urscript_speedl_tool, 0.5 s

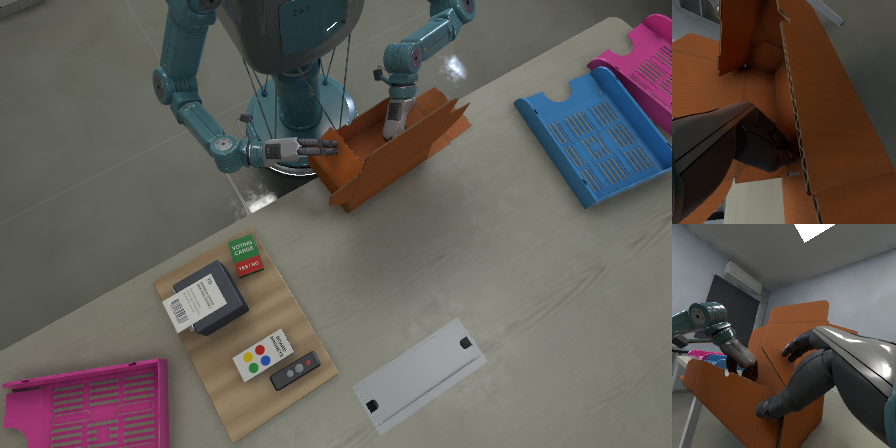R -32 900 513, 84 47 28, 55 -73 -41, 79, tips 16 -1 125, 22 93 125, 4 94 125. L 175 976 555, 40 89 -20, 42 2 91, 0, tips 14 -39 124, 19 -51 125, 2 -51 125. Base. Camera 1744, 0 94 33, 100 0 0

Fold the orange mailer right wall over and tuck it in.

speedl(in_tool([-0.016, -0.006, 0.031, 0.65, -0.21, 0.17]), a=5) # right
rq_move(50) # right
set_thumb([-0.002, 0.001, -0.002]) # right
set_index([0.000, 0.000, 0.000]) # right
set_middle([0.000, 0.000, 0.000]) # right
speedl(in_tool([0.000, 0.000, 0.000, 0.00, 0.00, 0.00]), a=5) # left
rq_move(255) # left
set_thumb([0.000, 0.000, 0.000]) # left
set_index([0.000, 0.000, 0.000]) # left
set_middle([0.000, 0.000, 0.000]) # left
set_base([0.000, 0.000, 0.000])
